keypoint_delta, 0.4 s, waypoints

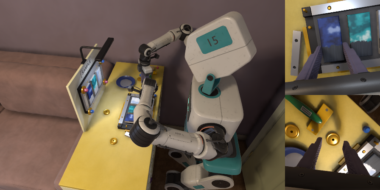R 11 834 971, -1 100 0, 34 0 -94, 53. L -22 838 684, -20 98 4, 17 0 99, 52. Base. Camera 884, 0 69 72, 100 0 0

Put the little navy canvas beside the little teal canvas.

R500500500 L500502500499501495501501504 B500500500
